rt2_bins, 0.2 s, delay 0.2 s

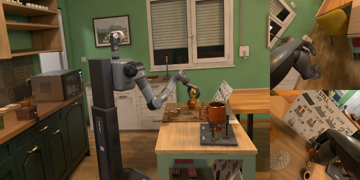R 501 -412 956, -3 2 -100, 69 -72 -3, 26, tips 17 26 123, 26 69 124, 6 68 124, -13 40 67. L 521 351 1057, 0 0 -100, -100 9 0, 17, tips 17 -23 108, 26 -69 109, 6 -44 75, -13 -40 67. Base. Camera -1165 -1654 1464, 63 75 -20, 75 -65 -8

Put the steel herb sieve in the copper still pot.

0 135 149 100 127 126 134 185 128 128 128 128 128 128 128 128 128 128 128 128 128 128 128 128 128 128 210 128 128 128 128 128 128 128 128 128 128 128 128 128 128 128
